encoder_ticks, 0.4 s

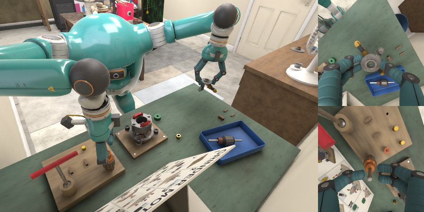R joints 127 71 -77 95 106 -96 -102, 544 -203 107, -1 1 -100, -91 41 1, 23, tips 0 -20 127, 12 20 129, -12 21 129. L joints 132 86 -73 111 -67 101 113, 462 248 158, 0 -1 -100, 57 82 -1, 35, tips 0 26 146, 12 -25 146, -12 -26 147. Torso joints 315. Base. Camera 854 -263 526, -62 45 -65, 54 84 7
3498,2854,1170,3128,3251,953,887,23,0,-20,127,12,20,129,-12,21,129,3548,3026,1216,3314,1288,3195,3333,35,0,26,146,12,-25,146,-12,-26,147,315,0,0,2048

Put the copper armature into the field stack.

3479,2857,1170,3140,3242,973,889,26,0,-23,129,12,21,131,-12,21,130,3548,3026,1216,3314,1288,3195,3333,20,0,15,143,12,-16,144,-12,-18,145,315,0,0,2048
